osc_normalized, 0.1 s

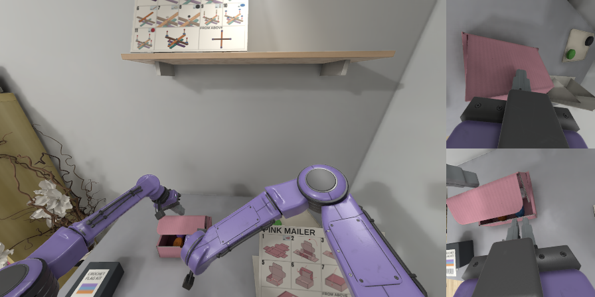R 512 -46 978, 64 -5 -77, -28 -94 -18, 10. L 663 12 992, 7 -49 -87, -26 -85 46, 0. Base. Camera 138 -27 1539, 87 -26 -43, -29 -96 0

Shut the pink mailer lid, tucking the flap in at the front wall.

[0.040, 0.069, 0.049, 0.093, 0.011, 0.005, 0.85, 0.000, 0.000, 0.000, 0.000, 0.000, 0.000, 1.00, 0.000, 0.000, 0.000]
